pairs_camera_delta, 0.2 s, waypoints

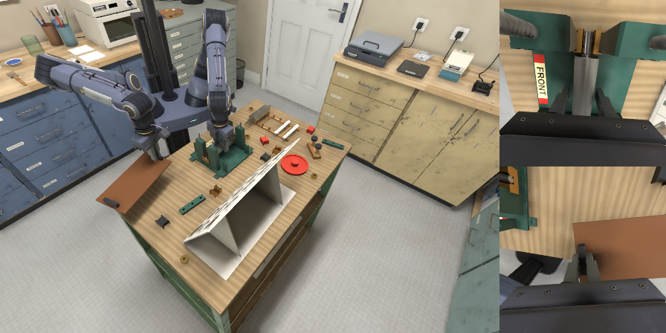R -357 -41 920, -3 67 74, -39 67 -63, 12. L -123 -89 1055, -3 67 74, 77 49 -40, 46. Base. Camera 777, 4 -67 -74

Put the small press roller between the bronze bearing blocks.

R: position x=+0 y=-1 z=-1 rotation rx=-0.6 ry=-0.2 rz=+0.2 grip=-12 | L: position x=+2 y=-12 z=-13 | base forward=+0 left=+0 turn_left=+0.0
